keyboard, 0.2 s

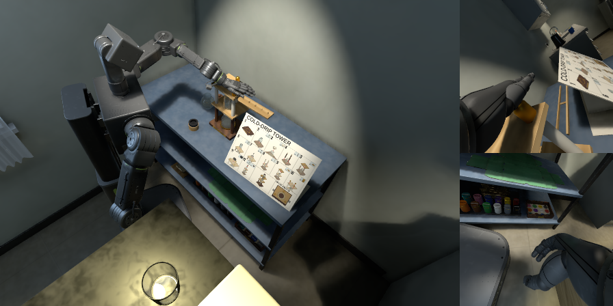R -262 1476 570, -32 91 25, 95 30 13, 34, tips 12 16 105, 20 63 105, 6 62 105, -8 34 55, -18 33 50. L 79 895 1065, 36 93 -10, -89 37 25, 24, tips 46 -87 62, 22 -120 82, 3 -128 85, -15 -121 82, -34 -103 71. Base. Camera 1952, 3 78 63, 100 -4 0

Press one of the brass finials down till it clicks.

R> x1 L> a21 r14 w19 e5 l1
